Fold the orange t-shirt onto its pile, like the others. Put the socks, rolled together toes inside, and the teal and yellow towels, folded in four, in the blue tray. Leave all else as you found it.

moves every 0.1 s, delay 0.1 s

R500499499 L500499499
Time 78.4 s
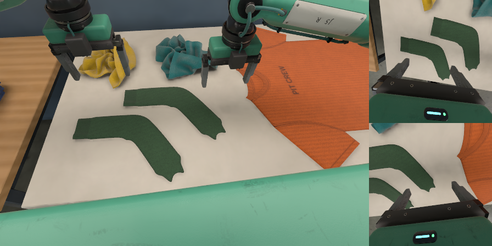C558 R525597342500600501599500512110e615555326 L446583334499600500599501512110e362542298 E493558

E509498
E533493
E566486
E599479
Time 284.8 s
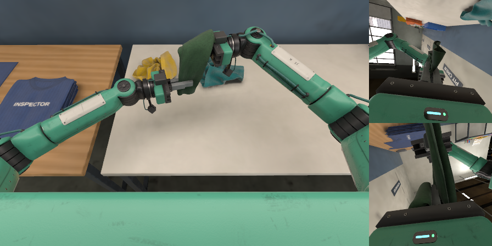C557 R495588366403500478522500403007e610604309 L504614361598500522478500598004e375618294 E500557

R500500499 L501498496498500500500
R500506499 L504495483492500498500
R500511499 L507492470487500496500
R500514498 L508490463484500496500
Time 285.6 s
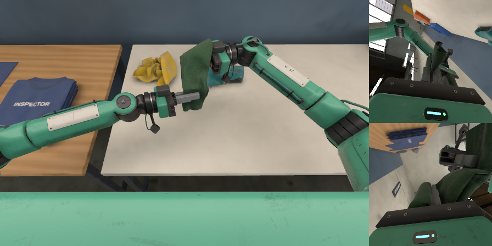C557 R495597367403500478522500403007e609608308 L508609341597500522479533592004e368608295 E500557

R500517499 L503473494483501496500
R500518499 L502469501483501495500
R500519499500500500494 L502468501483500495500
R500518498 L502467501483500496500
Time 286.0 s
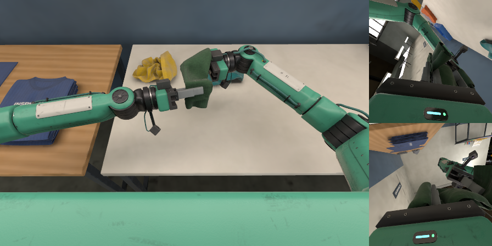C557 R495605366403500478522500403007e608610306 L510598338598500522482557580004e366596301 E500557

R500517498 L501468503484500496500
R500515499 L498474514490500498500
R500513499 L495480526
R500511499 L494482532500500499500
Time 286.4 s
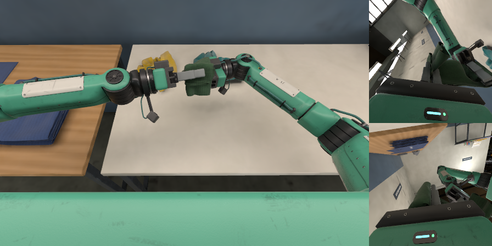C557 R495612366403499477523500403006e606613305 L509586343598500522484572568004e365584307 E500557

R500511499 L493483533
R500511499 L493483533
R500511499 L494482533e506495507
R501511499 L494482532e506496507
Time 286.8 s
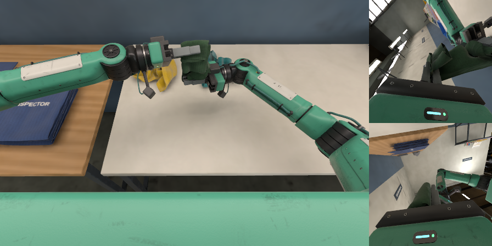C557 R495617366403499478522500403006e606615304 L507579358598499522485572568004e367581309 E500557

R501511499 L494483530e507495508
R500508499 L496488518e506497506
L498493506e503498503
Le501499501
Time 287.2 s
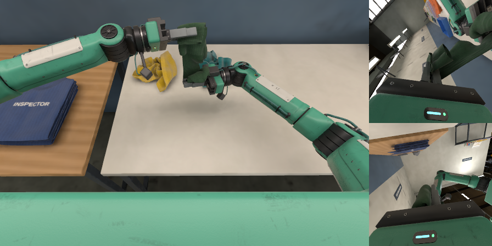C557 R495620366403499477523501403006e604617303 L505575368598500522485572567004e369579311 E500557

hold
hold
hold
hold
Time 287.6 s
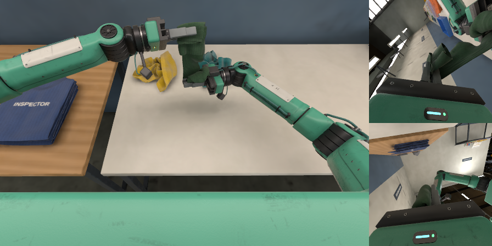C557 R495619366403499478522501403006e604617304 L505575368598499522485572567004e369579311 E500557

R501504498
hold
hold
hold
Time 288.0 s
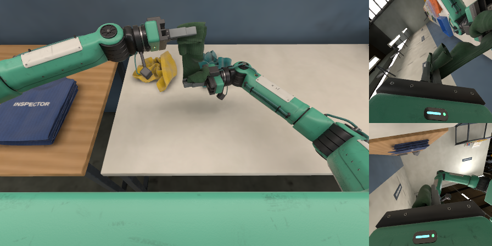C557 R495619366403499478522501403006e604617303 L505574368598499522485572567004e369579311 E500557

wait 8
R501504498500500498538 L500502499
R503504499500500498540 L500505499
R513506500499500499539 L500499498
R524504502499500500523 L501493498
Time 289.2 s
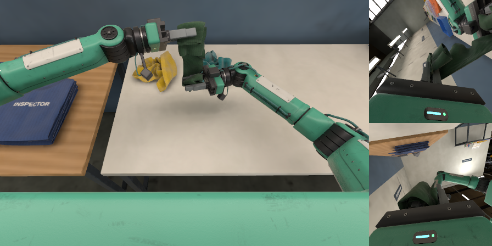C557 R496621366403500477523500403043e605617303 L505575369598499522485572568004e369580311 E500557

R529504502500500500500 L501488498
R529505503501500500505 L501487498
R528505503 L500487499
R528504503500500500506 L500487499
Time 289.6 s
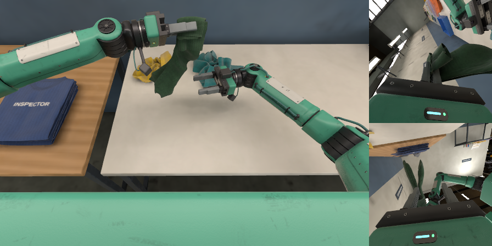C557 R508623368403500478522500403060e609616300 L505571368598500522485572568004e369576312 E500557

R529504503e510494497 L500487499
R526504502500500500505 L500486498
R517505502 L500479498
R507505502500500500506 L500473499
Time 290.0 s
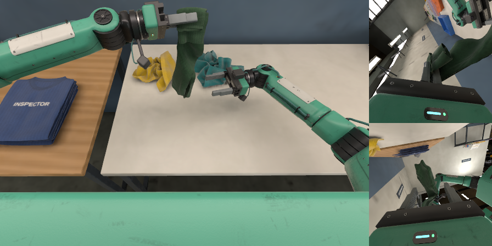C557 R520626369402500478522500402071e614614298 L505565368598500522485572568004e368571313 E500557

R502505502 L499470499
R501505503500500500505 L499470499
R501505502 L500470498
R502504502500500500506 L500470498
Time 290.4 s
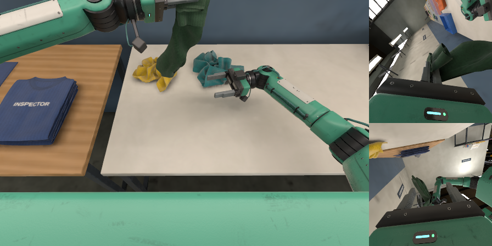C557 R521628371403500478522500403082e613615298 L505552369598500522485572568004e368561313 E500557

R502505502 L500470498
R502504502 L500472498
R501502501 L500482498
hold
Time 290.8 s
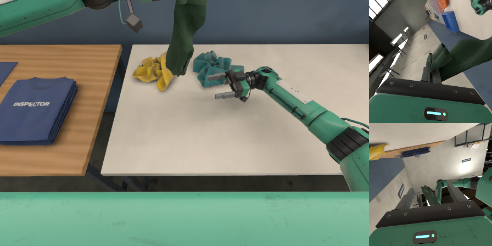C557 R522631372402500478522500402088e612616299 L505541368597500522484572568004e368552313 E500557

L500499499
hold
hold
hold
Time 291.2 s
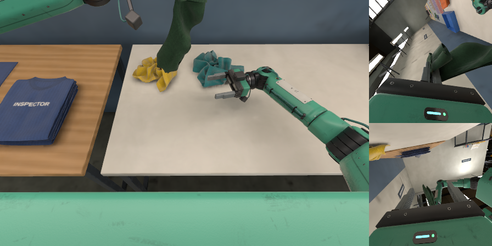C557 R522631372402500478522500402088e611616299 L505540368598500522484572568004e368550313 E500557

hold
hold
hold
hold
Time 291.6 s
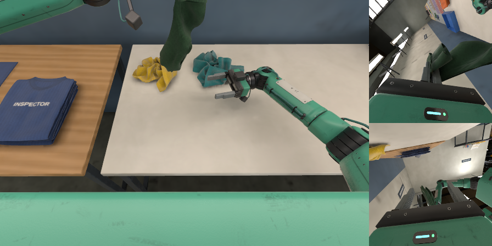C557 R522631372402500478522500402088e611615299 L505540368597500522484572568004e368550313 E500557

hold
hold
hold
hold
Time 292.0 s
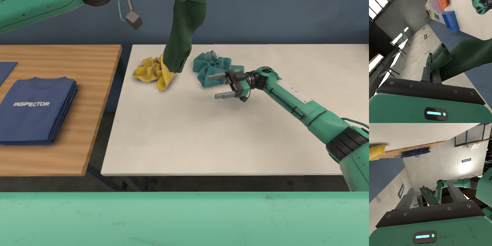C557 R522631372402500478522500402088e611615299 L505540368597500522484572568004e368550313 E500557

hold
hold
hold
hold
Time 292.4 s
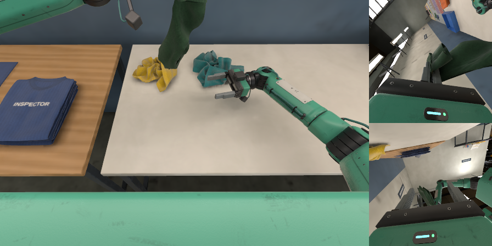C557 R522631372402500478522500402088e611615299 L505540368597500522484572568004e368550313 E500557

hold
hold
hold
hold
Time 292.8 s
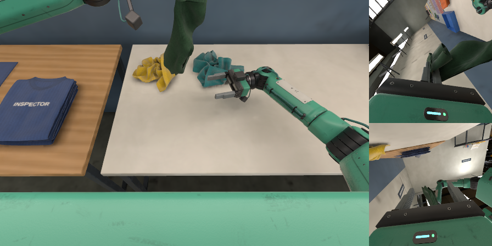C557 R522631372402500478522500402088e611615299 L505540368597500522484572568004e368550313 E500557

hold
hold
hold
hold
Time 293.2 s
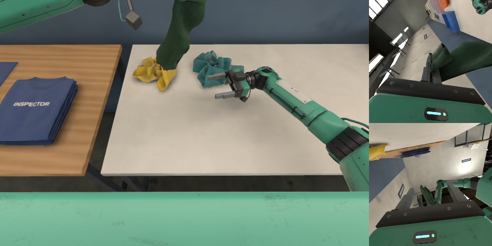C557 R522631372402500478522500402088e611615299 L505540368597500522484572568004e368550313 E500557

hold
hold
hold
hold
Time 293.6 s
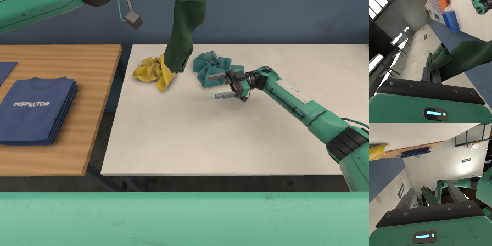C557 R522631372402500478522500402088e611615299 L505540368597500522484572568004e368550313 E500557

hold
hold
hold
hold
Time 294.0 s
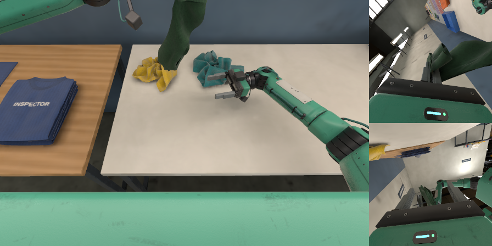C557 R522631372402500478522500402088e611615299 L505540368597500522484572568004e368550313 E500557

hold
hold
hold
hold
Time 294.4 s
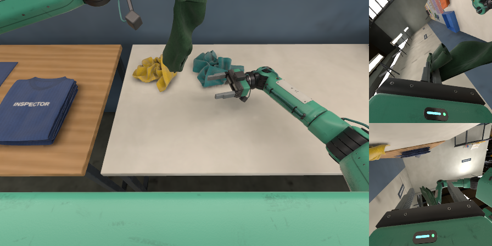C557 R522631372402500478522500402088e611615299 L505540368597500522484572568004e368550313 E500557

hold
hold
hold
hold
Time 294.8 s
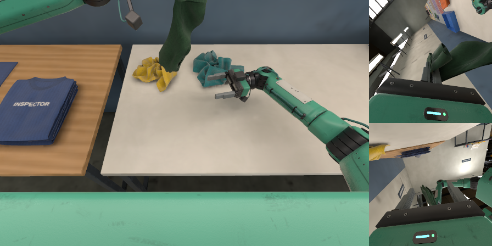C557 R522631372402500478522500402088e611615299 L505540368597500522484572568004e368550313 E500557

hold
hold
hold
hold
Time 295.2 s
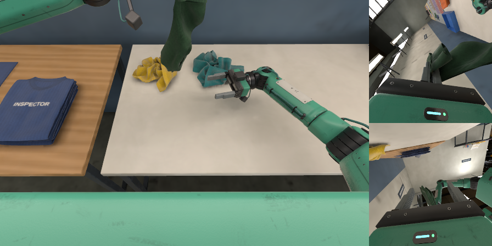C557 R522631372402500478522500402088e611615299 L505540368597500522484572568004e368550313 E500557

hold
hold
hold
hold
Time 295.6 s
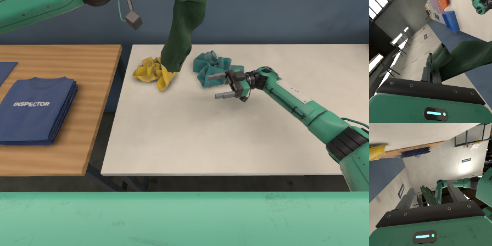C557 R522631372402500478522500402088e611615299 L505540368597500522484572568004e368550313 E500557

L505507500
L509515501
L511518502
L511517502
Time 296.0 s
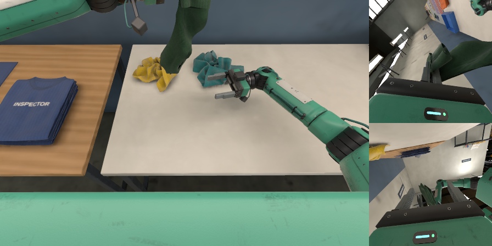C557 R522631372402500478522500402088e611616299 L507545369598500522485572568004e370553315 E500557

L511517501
L511518501
L511518501
L511518501
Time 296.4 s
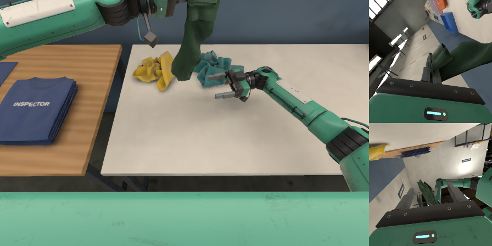C557 R522630372402500478522500402088e611615299 L512553370598500522485572568004e373558318 E500557

L511517502
L510516501
L506510500
hold
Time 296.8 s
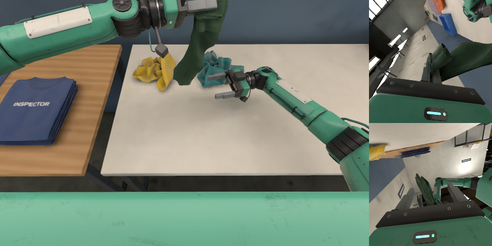C557 R522631372402500478522500402088e611615299 L517560371598500522485572568004e377565320 E500557

hold
hold
hold
hold
